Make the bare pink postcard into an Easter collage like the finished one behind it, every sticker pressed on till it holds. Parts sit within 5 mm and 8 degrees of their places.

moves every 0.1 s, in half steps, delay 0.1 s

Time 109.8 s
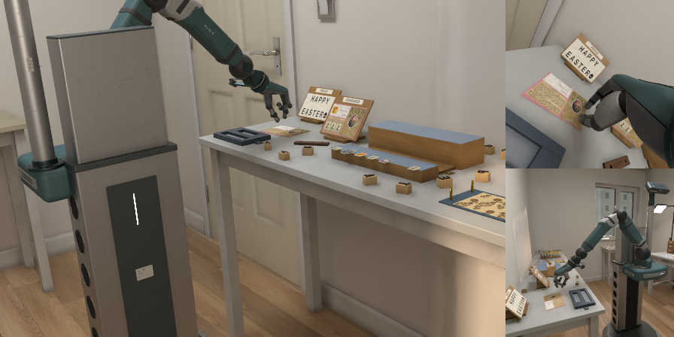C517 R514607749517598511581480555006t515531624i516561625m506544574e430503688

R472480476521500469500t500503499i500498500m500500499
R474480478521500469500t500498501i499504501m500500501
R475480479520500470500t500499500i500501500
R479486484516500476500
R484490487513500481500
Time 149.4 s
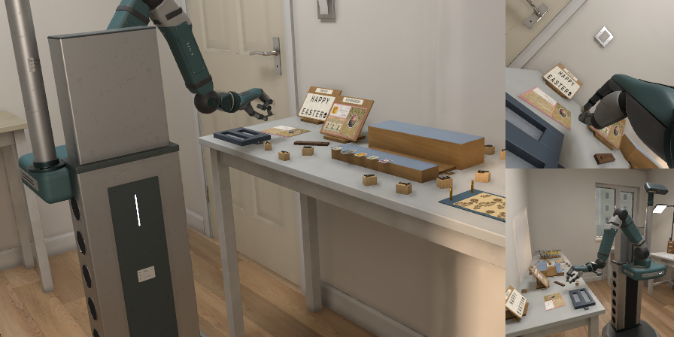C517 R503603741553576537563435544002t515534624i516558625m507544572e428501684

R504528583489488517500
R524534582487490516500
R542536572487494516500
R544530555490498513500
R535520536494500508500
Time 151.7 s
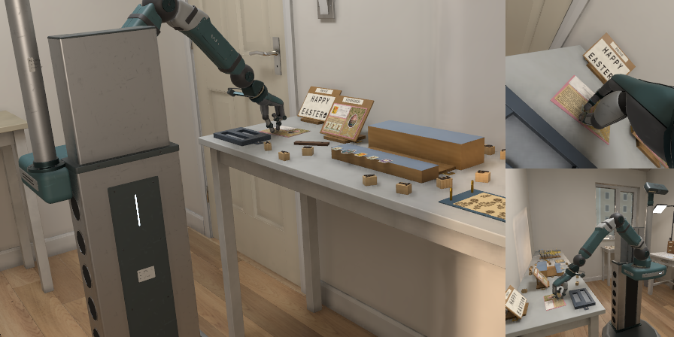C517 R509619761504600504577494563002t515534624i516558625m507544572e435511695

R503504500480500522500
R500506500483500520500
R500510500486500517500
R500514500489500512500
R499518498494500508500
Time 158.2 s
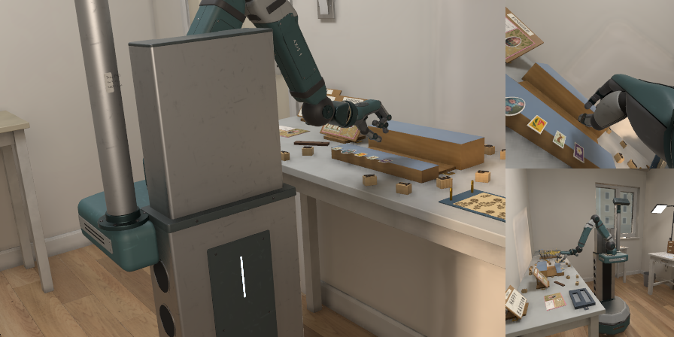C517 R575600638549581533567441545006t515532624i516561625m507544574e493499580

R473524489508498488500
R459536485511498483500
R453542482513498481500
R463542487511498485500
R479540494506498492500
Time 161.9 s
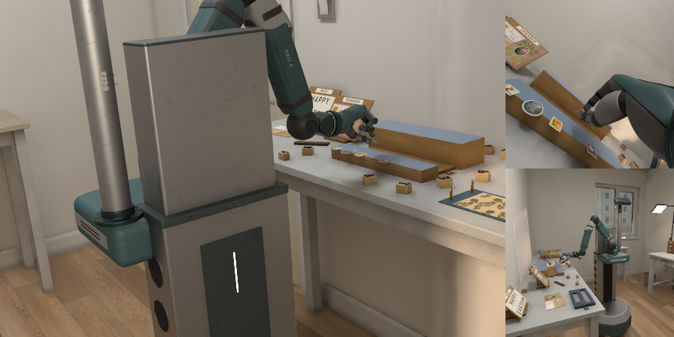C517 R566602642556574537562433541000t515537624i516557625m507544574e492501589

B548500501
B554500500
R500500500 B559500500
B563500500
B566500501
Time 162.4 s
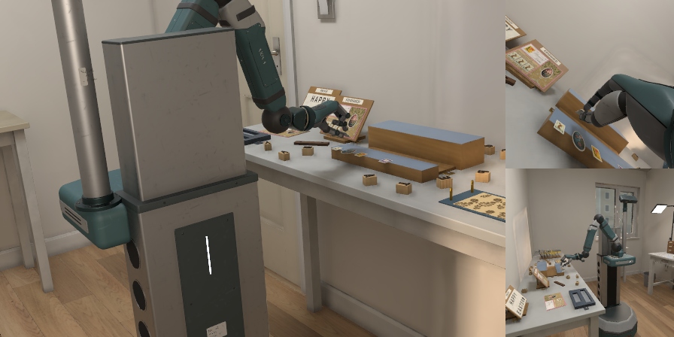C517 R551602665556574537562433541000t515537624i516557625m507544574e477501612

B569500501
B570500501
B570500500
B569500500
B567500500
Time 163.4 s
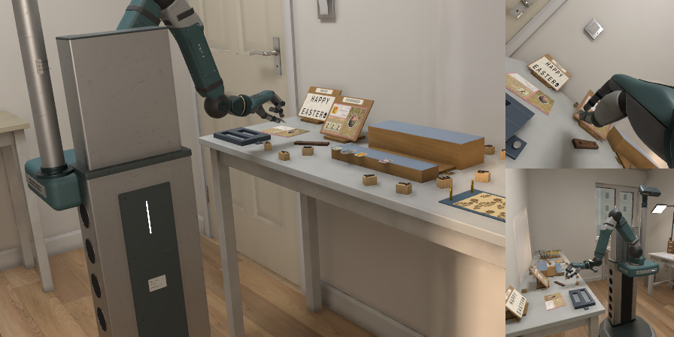C517 R512602724556574537561433541000t515537624i516557625m507544574e436501672

B538500500
B531500500
B523500501
B516500501
B508500500
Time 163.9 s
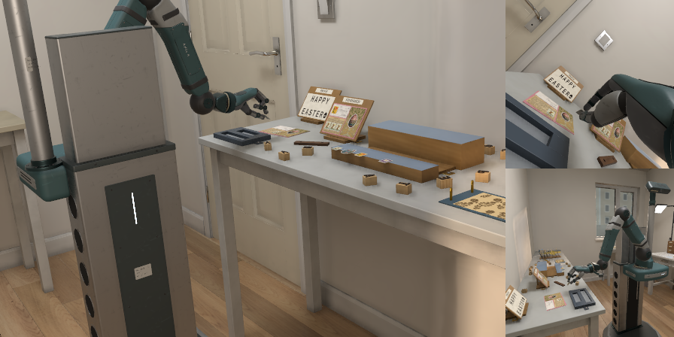C517 R499602743556574537561433541000t515537624i516557625m507544574e425501689

hold
hold
hold
hold
hold
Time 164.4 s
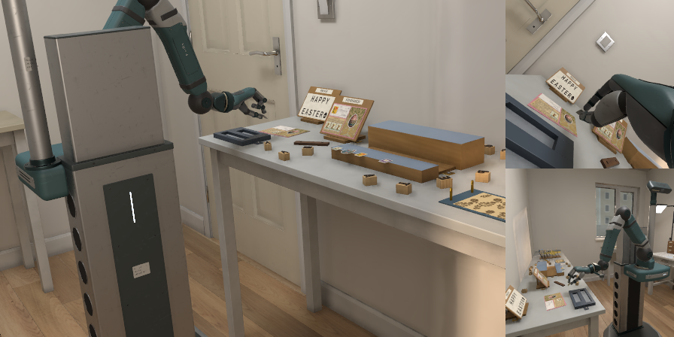C517 R498602745556574537561433541000t515537624i516557625m507544574e424501690

R495506519497496505500
R492512541492492509500
R499522561490490513500
R509530573489490517500
R525536570487492519500
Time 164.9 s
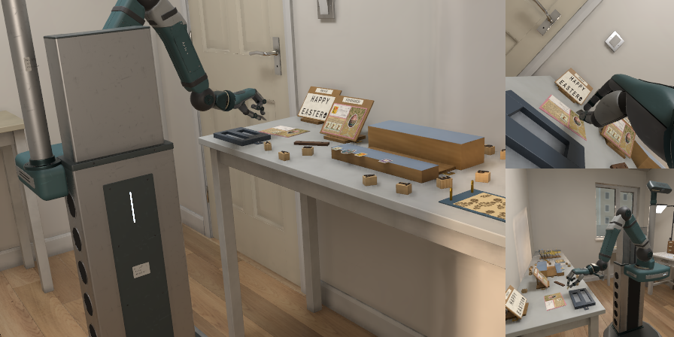C517 R497604750551578536563437546000t515537624i516557625m507544574e424502693

R537538560489496515500
R539532546491498511500
R529522531494498508500
R516510516
R507504505
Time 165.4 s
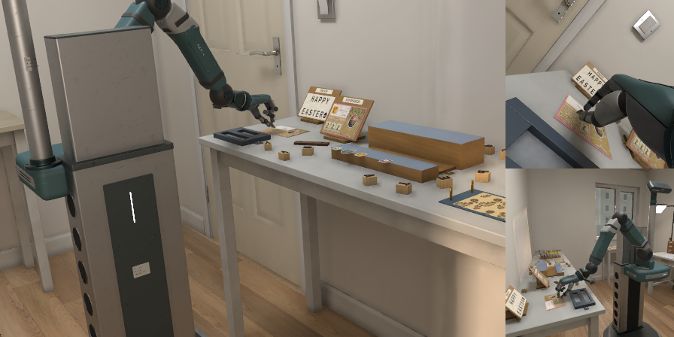C517 R506614767537588530568453556000t515537624i516557625m507544574e429509700

R504500502500500500500
hold
hold
hold
hold
R493508495495500507500
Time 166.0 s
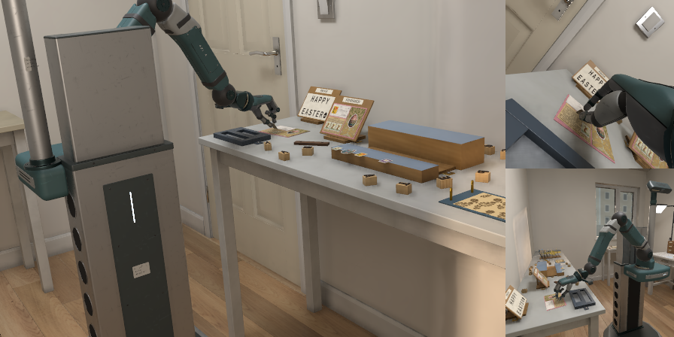C517 R507615767537588529569453556000t515537624i516557625m507544574e430510701

R488516489490500513500
R489516491486500517500
R496512495483500520500
R501506502482500523500
R503502503481500524500
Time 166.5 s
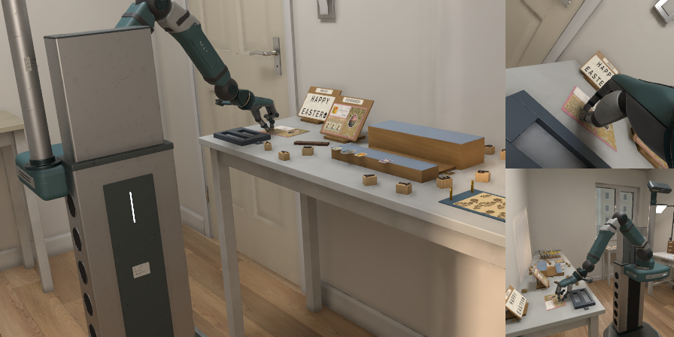C517 R504618765525595520573467560000t515537624i516557625m507544574e429509700

R503502503479500525500
R503504503479500525500t500499500
R503504500479500525500
R503504500479500525500
R501504502481500524500
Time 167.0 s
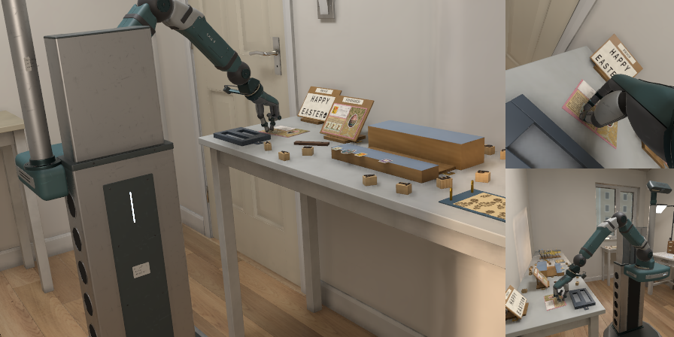C517 R504619765500600500578500563000t515537624i516557625m507544574e430510701

R500506500482500523500
R500510500486500517500
R499514498489500512500
R497518497494500508500
R497522497
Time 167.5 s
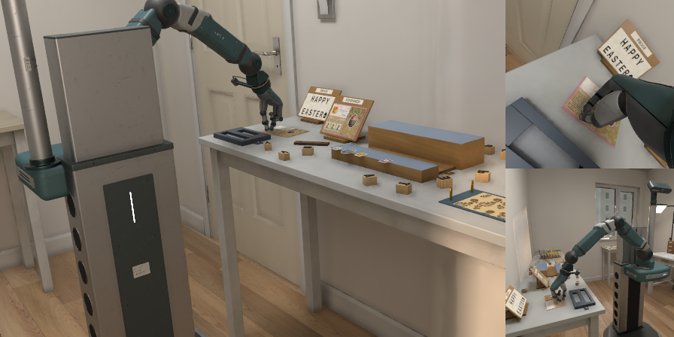C517 R504619766485598488576519562000t515537624i516556625m507544574e434515704

hold
R495522497i499503501
hold
R493518495i499504502
R493502495i499505502
R493484495500500500500t500495500i498511502
R493470495506500492500i499510501
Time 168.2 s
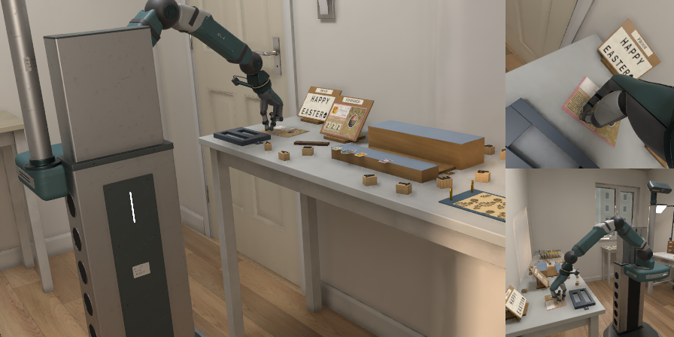C517 R505619766484598488576520561000t515537624i516555625m507544574e434516704

R491460492514500483500i499504499
R487456488521500475500i500499499
R484452484522500471500
R478450474524500469500
R475454464525502468500
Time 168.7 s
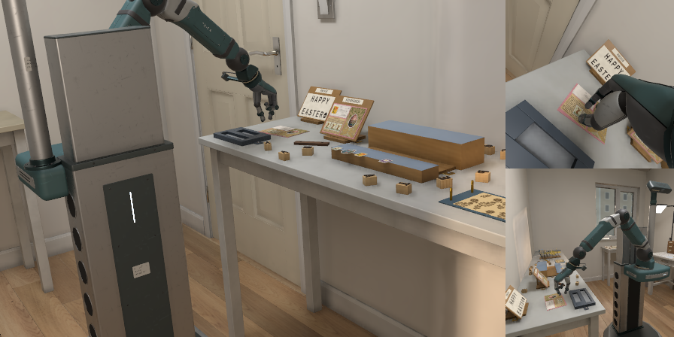C517 R502608763502600502578498563006t515532624i515562626m507544575e425504697

R481468459527504467500
R491482455526506465500
R504494452524508467500
R510500453524508467500
R509502458521508472500
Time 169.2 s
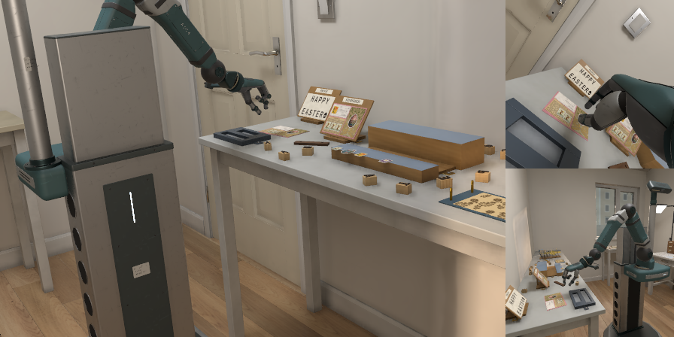C517 R500600753533591524573459554006t515532624i515562626m507544575e417496688

R507504468516506479500
R504504483508504488500
R503502495
hold
hold
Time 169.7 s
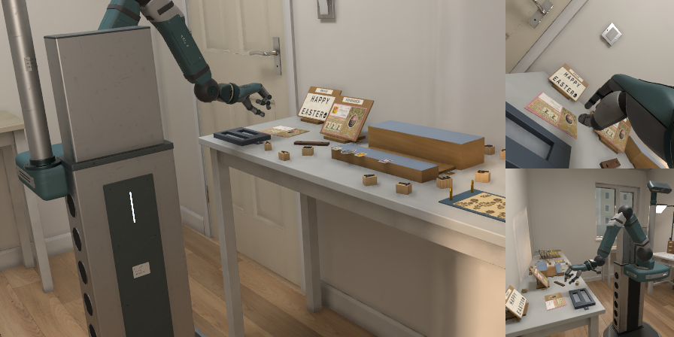C517 R501600746549581533568441545006t515532624i515562626m507544575e421498688

hold
B495500500
B486500500
B475500500
B465500500
B456500500
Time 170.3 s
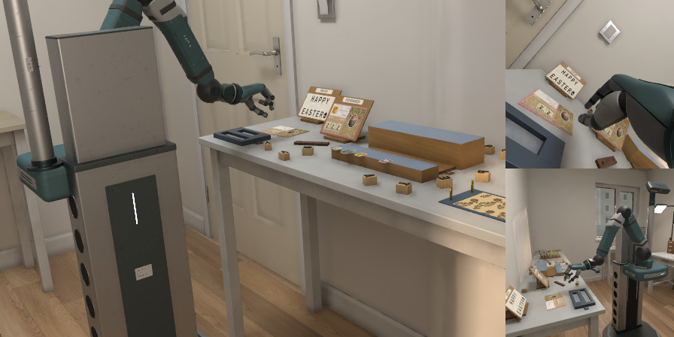C517 R505600742549581533568441545006t515532624i515562626m507544575e424498683

B449500500
B443500500
B439500500
B435500500
B433500500
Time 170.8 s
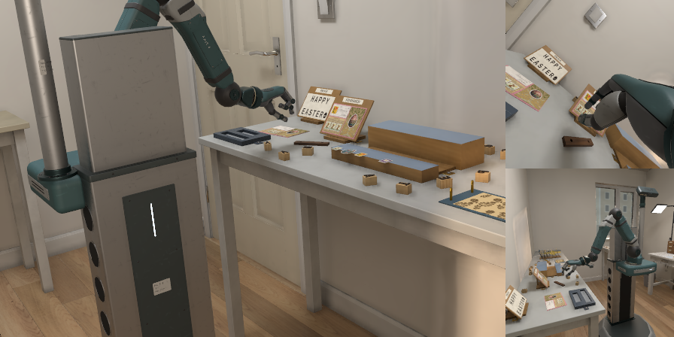C517 R521600718549581533568441545006t515532624i515562626m507544575e440498660

B433500500
B434500500
B437500500
B442500500
B449500500
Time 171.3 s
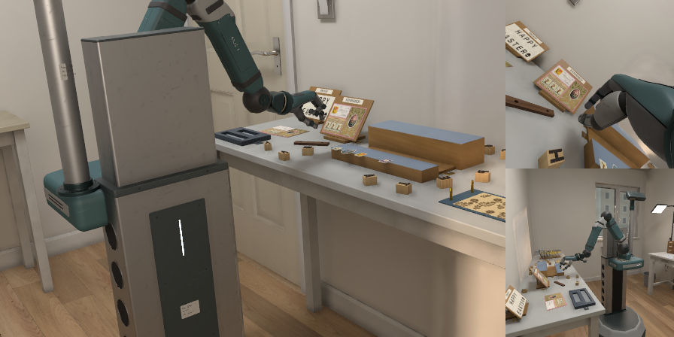C517 R541600687549581533568441545006t515532624i515562626m507544575e460498629

B456500500
B464500500
B473500500
B484500500
B494500500
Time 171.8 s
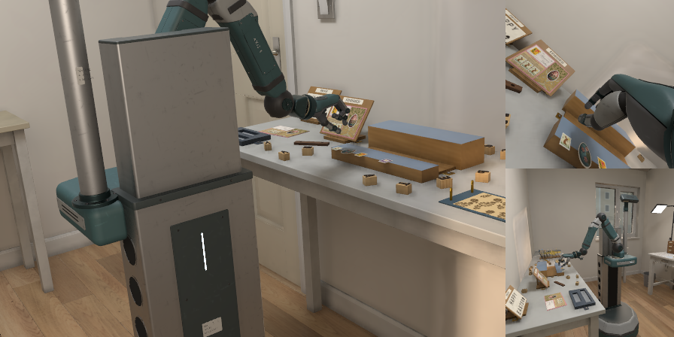C517 R554600669548581533568441545006t515532624i515562626m507544575e473498610

hold
hold
hold
hold
hold
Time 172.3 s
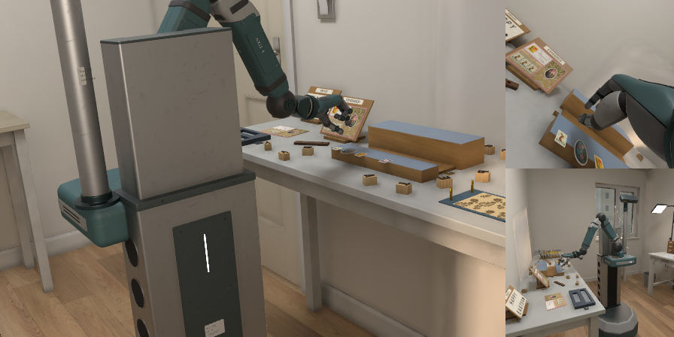C517 R554600667549581533568441545006t515532624i515562626m507544575e474498609

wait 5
R488510495503500495500
R475522489508498488500
R464534486511498483500
R460540484513498481500
R468542487510498484500
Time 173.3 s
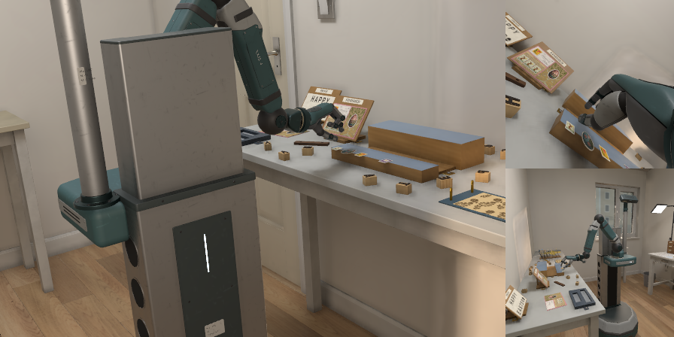C517 R549605665556574538561432541006t515532624i515562626m507544575e477502612

R482540494507498489500
R494532500
R501522502
R505512503
R508508504
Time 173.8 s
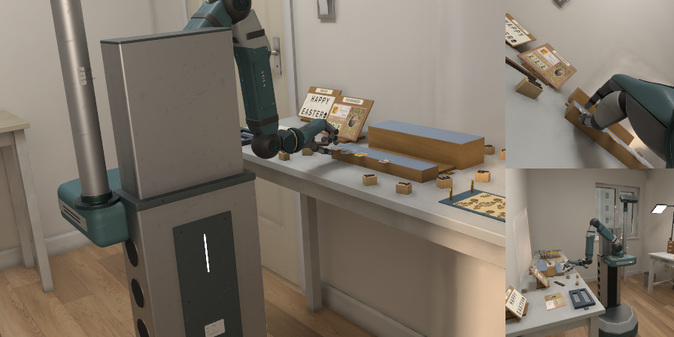C517 R546613664560568541556427539006t515532624i515562626m507544575e486511619

R508504504
R507500505500500500500
hold
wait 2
R500498500
R498494501
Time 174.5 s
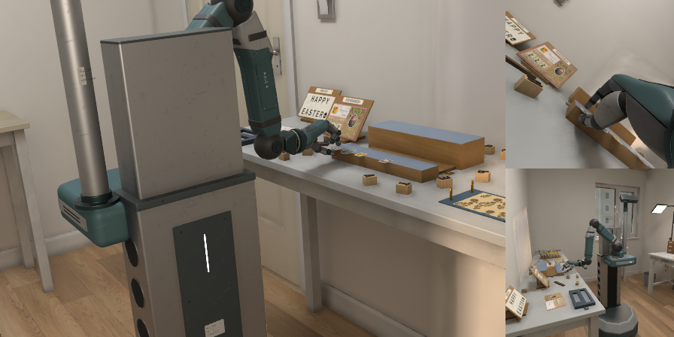C517 R547614665560568541556427539006t515532624i515562626m507544575e487512619

R498492501
R500490503
R501490502
R503488503
R504486502
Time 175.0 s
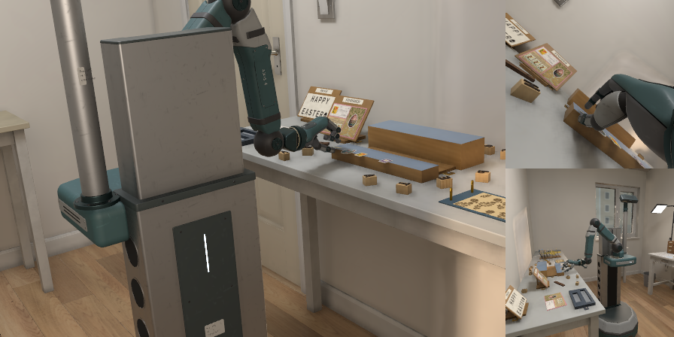C517 R547612666560568542556427539007t515531624i515562626m507544575e486510619

R505482503
R508472501498500504500
R513462500495502507500t500505500i501495500
R517464496494502508500
R520474496493504511500t500503500i500497500
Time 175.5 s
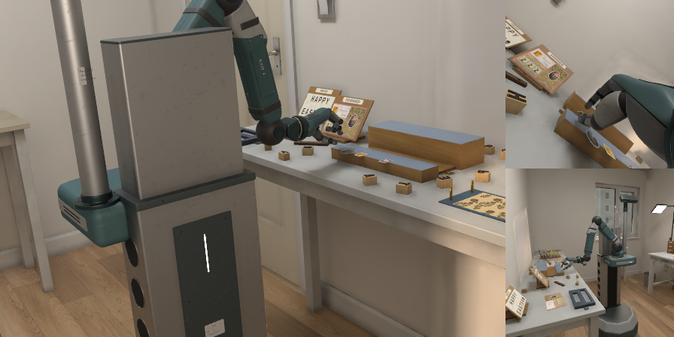C517 R549605666559570540558429540005t515532624i515561626m507544575e481505615

R513486497i500498500m500499499
Rm500499500
Rt500501500i500498500m500500499
Ri500499500m499500500
hold
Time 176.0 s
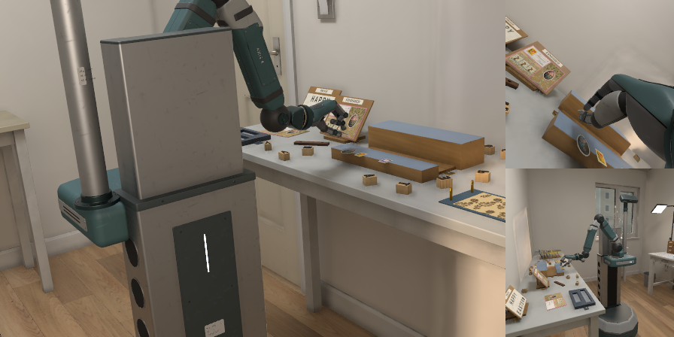C517 R552602665556574537562433541000t515536624i516557626m507543574e477501611

Rm500500501 B505500500
B514500500
B524500500
B533500500
B542500500
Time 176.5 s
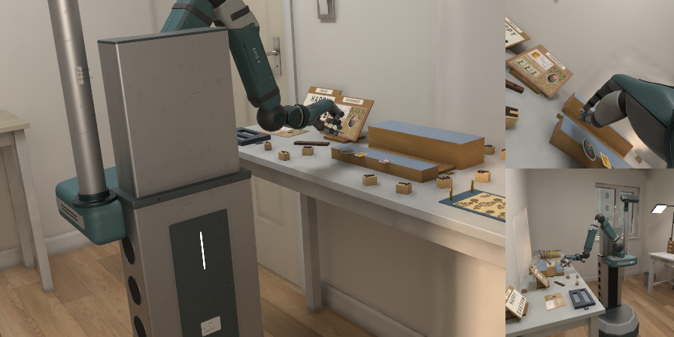C517 R549602670556574537562433541000t515536624i516556626m506543575e474501616

B550500500
B556500500
B560500500
B564500499
B567500499
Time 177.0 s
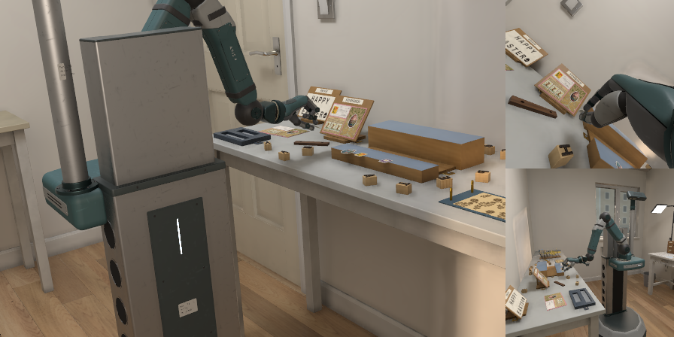C517 R535602690556574537562433541000t515536624i516556626m506544575e459501639

B568500500
B567500500
B565500500
B562500500
B556500500
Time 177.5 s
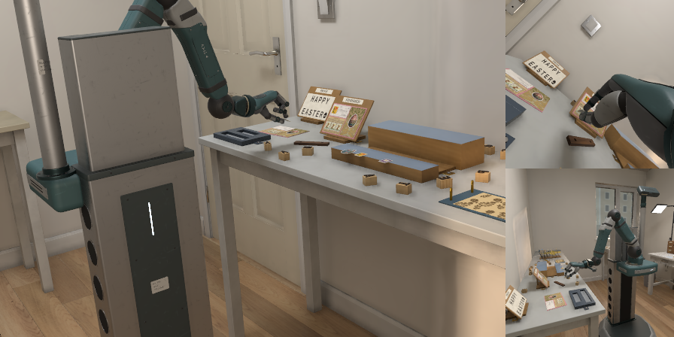C517 R513602724556574537562433541000t515536624i516556626m506544575e438501670

B550500499
B543500499
B535500500
B525500500
B516500500
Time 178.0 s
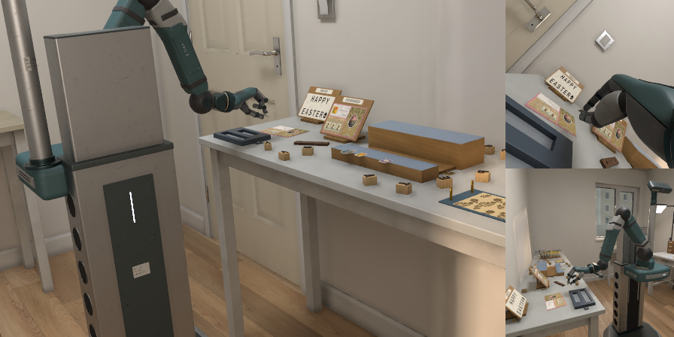C517 R499602746556574537562433541000t515536624i516556626m506544575e424501692

hold
hold
hold
hold
hold
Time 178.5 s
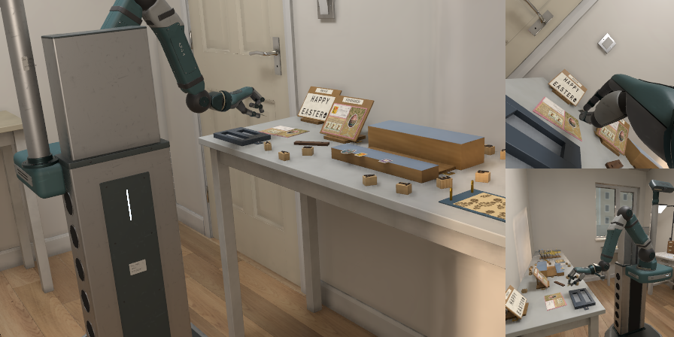C517 R497602749556574537562433541000t515536624i516556626m506544575e422501695

hold
R494504518498496504500
R489512540494492508500
R491520560490488513500
R495528572487488516500
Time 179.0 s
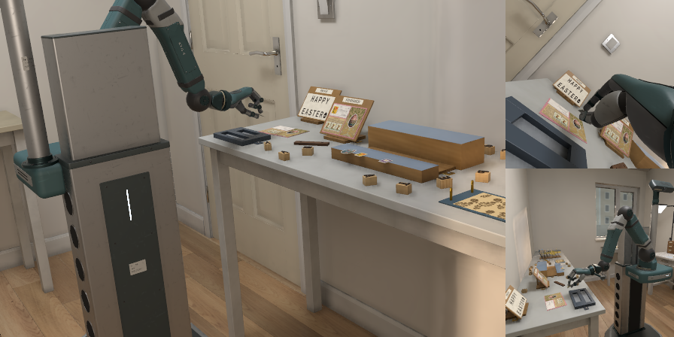C517 R495603753553577537563436544000t515536624i516556626m506544575e421501696

R512536571487490516500
R527542563487494516500
R530536545490498513500
R524524529494500508500
R514512514497500505500
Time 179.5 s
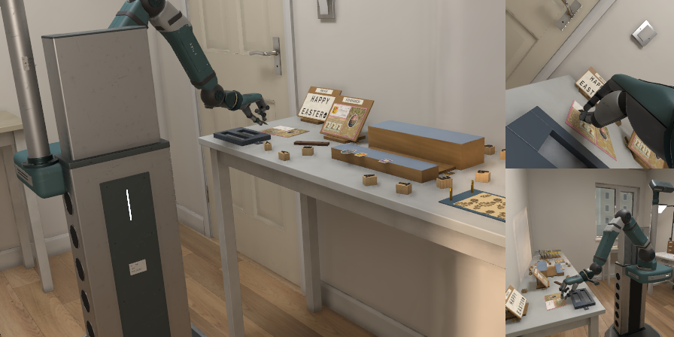C517 R499613769538587531567451555000t515536624i516556626m506544575e425508704

R507506505
hold
hold
hold
hold
hold
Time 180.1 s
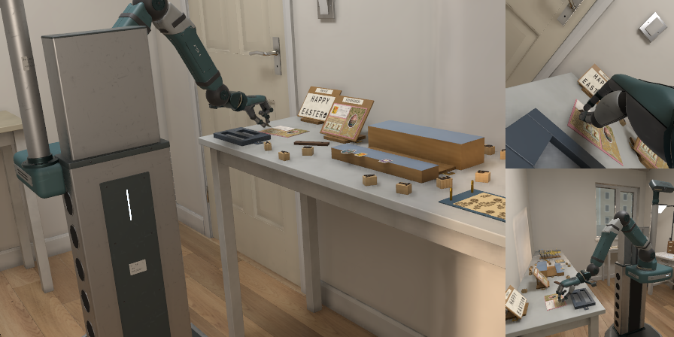C517 R501615771536588530569453556000t515536624i516556626m506544575e426509705

R497508500494500505500
R496514498489500512500
R497512497486500517500
R499508498484500519500
R501504502482500523500
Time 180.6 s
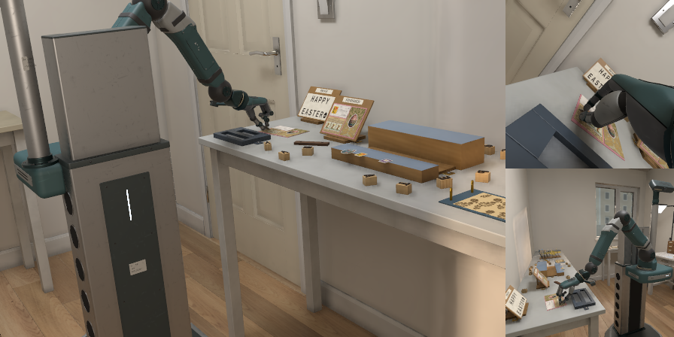C517 R500618771529593524572463559000t515536624i516556626m506544575e426509705

R503502503479500525500
R503502503479500525500
R503502503479500525500i500501500
R504504502479500525500t500501500
R503504500479500525500
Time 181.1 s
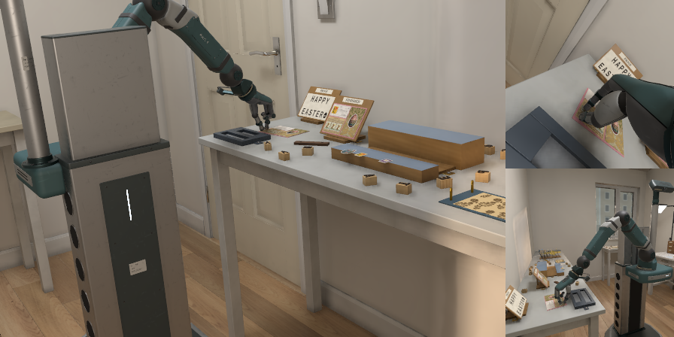C517 R500619771505600504577494563000t515535625i516557626m506544575e426509705

R500508500481500524500
R501508502483500520500
R500510500486500517500i500499500
R499516498489500515500
R497520497i500499499
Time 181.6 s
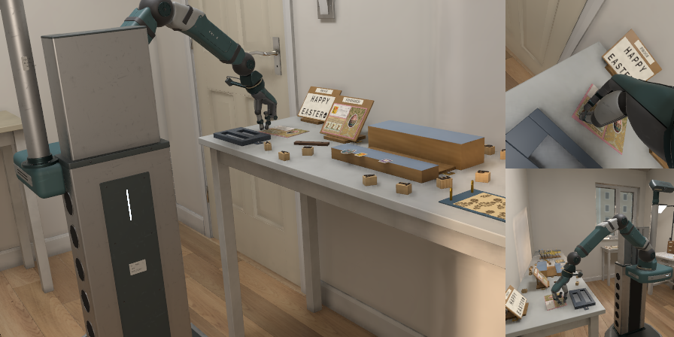C517 R500618771486598489576517562000t515537625i516557626m506544575e430514708

R496522495
R497520497
Ri499503501
R495518497
R495514497i499505502
R495498497
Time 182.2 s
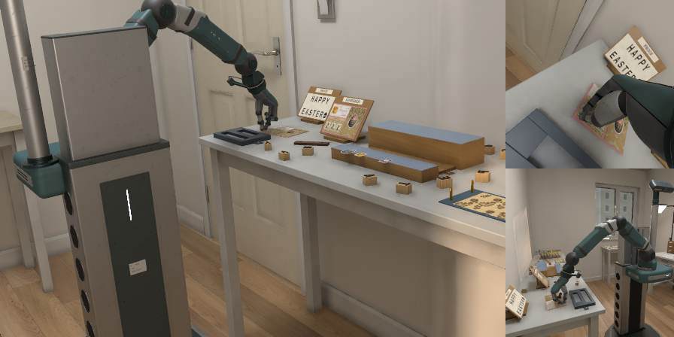C517 R500619771485598488576520562000t515537624i517552623m506544575e431516709

R495480497500500500500t500495500i498514503
R495466494506500492500i498513502
R494460492514500483500i499506501
R488456489521500475500i500499500
R483454486522500471500
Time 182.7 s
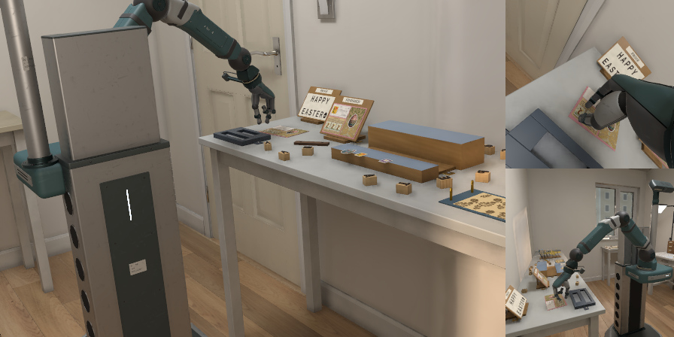C517 R499612770493600495577509563007t515532624i515565626m506544575e427510706

R479450476524500469500i500498499
R479454466525502468500
R486466459527504467500
R495482454527506467500
R506494451526508465500
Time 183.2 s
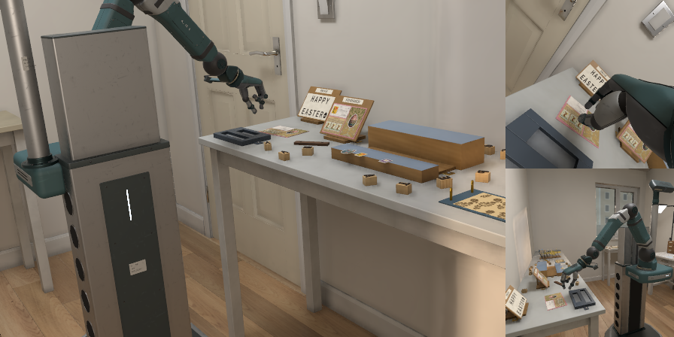C517 R496600762524595518575470559006t515532624i515562625m506544575e415498695

R512500448524510467500
R511502457521508472500
R509504467516506479500
R506504482508504488500
R505502493
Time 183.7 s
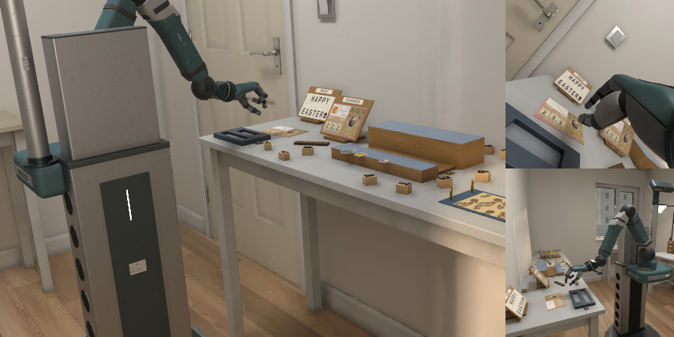C517 R498600751548581533568442545006t515532624i515562625m506544575e417498693

hold
hold
R500500500
B496500500
B488500500
B479500500
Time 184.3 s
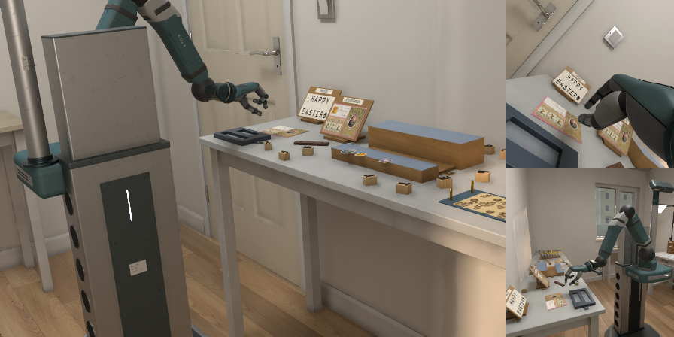C517 R499600750549581533567441545006t515532624i515562625m506544575e418498692

B471500500
B463500500
B457500500
B450500500
B445500500
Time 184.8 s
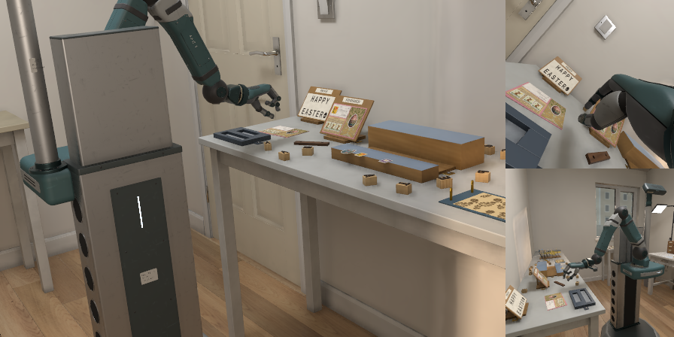C517 R510600734549581533567441545006t515532624i515562625m506544575e428498678

B439500500
B436500500
B433500500
B432500500
B430500500
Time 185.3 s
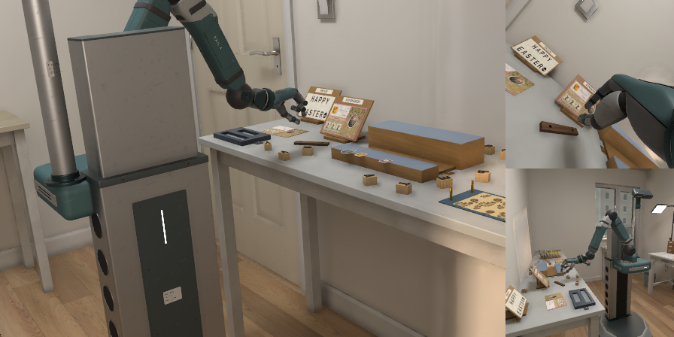C517 R529600705549581533567441545006t515532624i515562625m506544575e446498650

B431500500
B432500500
B435500500
B438500500
B443500500
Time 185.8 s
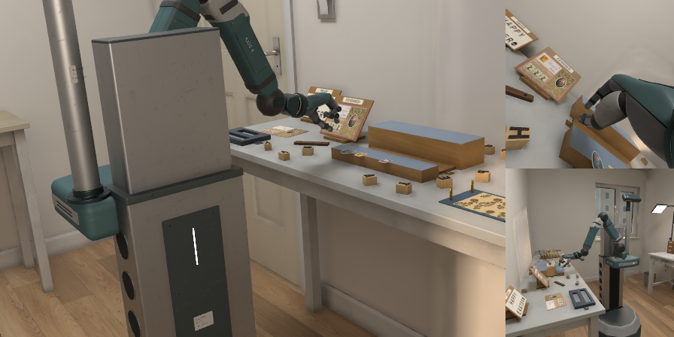C517 R548600677549581533567441545006t515532624i515562625m506544575e467498619

B448500500
B455500500
B461500500
B468500500
B476500500
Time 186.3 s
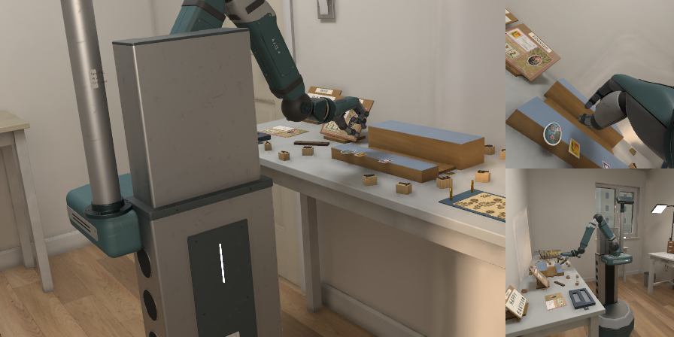C517 R564600653549581533567441545006t515532624i515562625m506544575e482498596

B485500500
B493500500
hold
hold
hold
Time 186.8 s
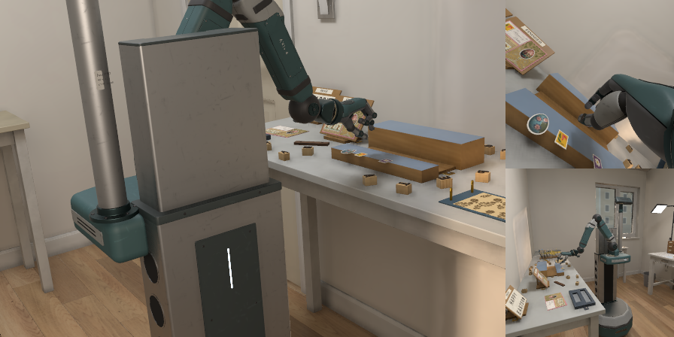C517 R567600648549581533567441545006t515532624i515562625m506544575e486498590

hold
hold
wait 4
R488510495503500495500
R474522488507500489500
R463536481510498484500
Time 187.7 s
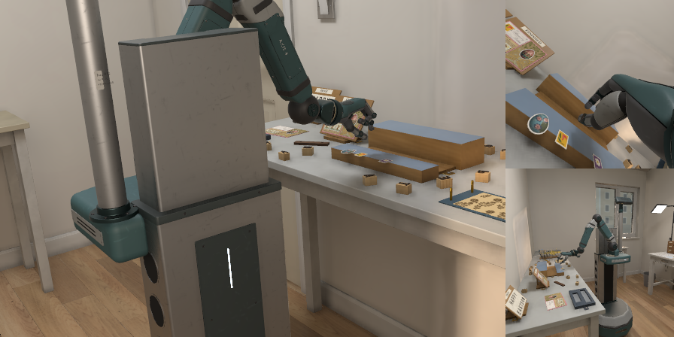C517 R566601648550580534566440544006t515532624i515562625m506544575e487499590

R459542479513498481500
R469542485510500487500
R484540493505500493500
R496530498
R501522502502500499500
